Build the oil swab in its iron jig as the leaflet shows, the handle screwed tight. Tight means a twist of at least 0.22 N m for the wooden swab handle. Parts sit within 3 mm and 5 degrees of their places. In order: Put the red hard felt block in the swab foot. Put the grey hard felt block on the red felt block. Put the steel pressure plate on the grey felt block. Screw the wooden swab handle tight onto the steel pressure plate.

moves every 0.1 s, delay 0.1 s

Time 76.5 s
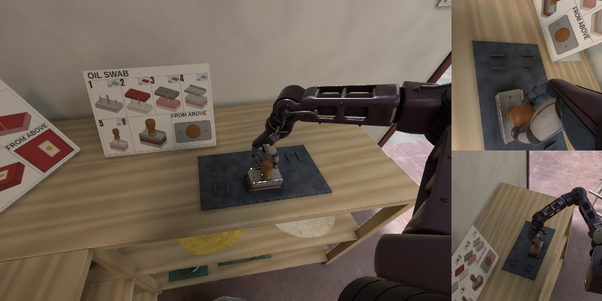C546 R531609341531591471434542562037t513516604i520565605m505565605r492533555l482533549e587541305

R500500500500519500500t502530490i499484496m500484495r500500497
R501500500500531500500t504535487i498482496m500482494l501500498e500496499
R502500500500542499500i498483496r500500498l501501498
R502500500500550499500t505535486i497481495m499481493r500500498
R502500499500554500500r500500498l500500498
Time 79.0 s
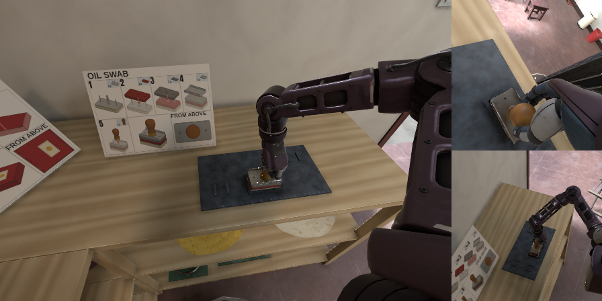C546 R532609341481591537543542420033t511518604i520563605m506564605r492536547l481535543e577532310

R498499498500506501500
R498499498500516501500
R497499498500518501500t509533487
R498499499501511500500
R498499499501508500500
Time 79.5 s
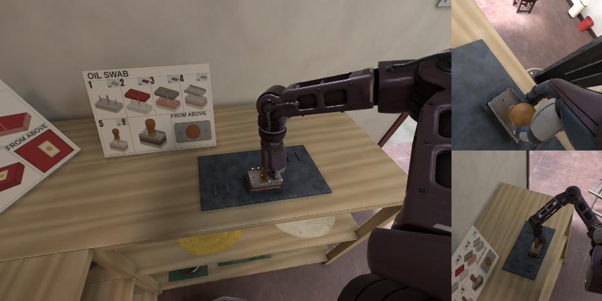C546 R532609341487591539529541414033t512518604i520563605m506564605r492536547l481535543e577533310

R497499499500511501500
R497499499500512501500e500498499
R498499499500508501500
hold
hold
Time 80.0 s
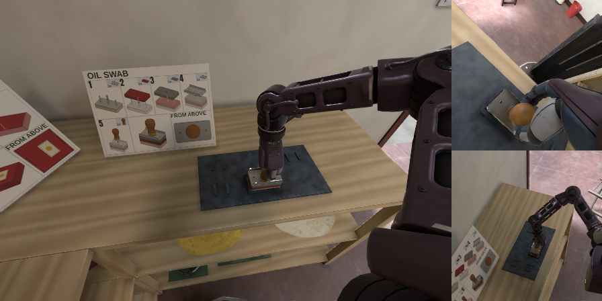C546 R531609341493591541516541410033t511518604i521563605m506564605r492536547l481535543e576532310

Rt509526492i498486497m498486496
Rt503509498i499495499m499495499
Rt500499500i500501500m500501500
Rt500497500i499503500m501503500
Rt500496500i499505500m501505500
Rt501483500i499517500m500517500r500499504l500499503
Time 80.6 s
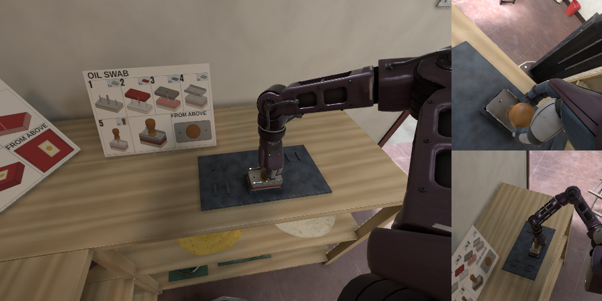C546 R531609341493591541515541410038t511515604i521565605m506566605r492536547l481535543e577532310

Rt502482499i500513500m500512500r500499503
Rt501488500i500507500m499506500r500498506l501499505
Rt501498500r500500503l501499502
Rt500503500r500500503l500500501
R499499499r500500502l500500501
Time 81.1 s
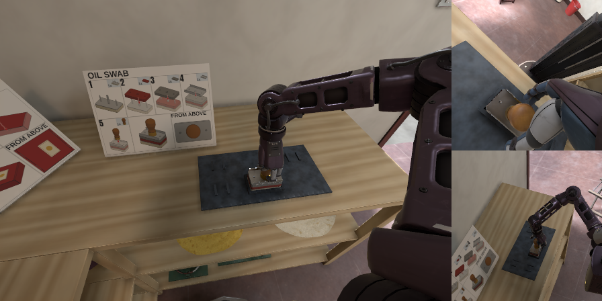C546 R532609341493591541515542410068t512498604i520578606m505578605r492534552l482533547e577532310

R499496499
R499492499r500500502
R499486499r500500501l500500501
R500480499l500500501
R500474499r500499501l501499502
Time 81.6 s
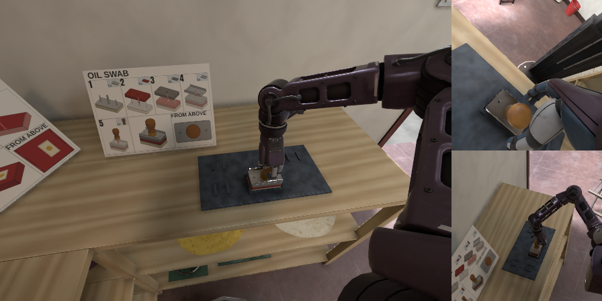C546 R531605341493591541515542410064t512501604i520578606m505578605r492534555l482533548e577531309

R499469499l500500501
R499466499l500500501e501484492
R499467499e498478491
R499472499e495477492
R499479499e495480493
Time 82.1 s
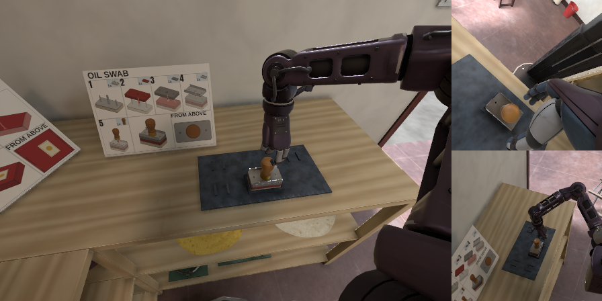C546 R531589341492591541515542410064t512501604i520578606m505578605r492533556l482533550e578524305

R499488499
hold
hold
hold
hold
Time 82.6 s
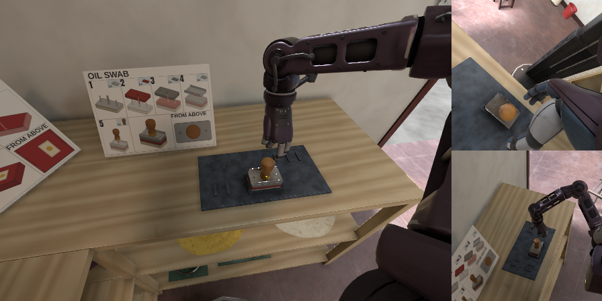C546 R531585341493591541515542410064t512501604i520578606m505578605r492533556l482533550e577519304

hold
hold
hold
hold
hold
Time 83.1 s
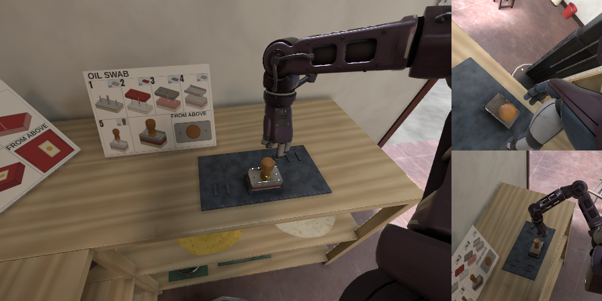C546 R531585341493591541515542410064t512501604i520578606m505578605r492533556l482533550e577519304

done
